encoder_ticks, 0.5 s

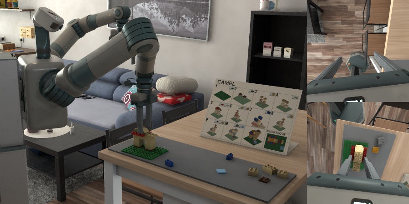R joints -38 135 35 137 -73 58 -49, 418 -269 993, 0 0 -100, 88 48 0, 46. L joints 124 48 -93 105 -61 105 -84, 518 268 1204, 0 0 -100, 58 -82 0, 128. Torso joints 673. Base. Camera -225 -1763 1546, 40 88 -26, 91 -41 1
1620,3581,2451,3609,1215,2712,1493,46,3461,2590,987,3241,1348,3240,1087,128,673,0,0,2048

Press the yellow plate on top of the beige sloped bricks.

1663,3603,2499,3562,1321,2761,1442,46,3460,2590,987,3241,1348,3240,1086,128,673,0,0,2048
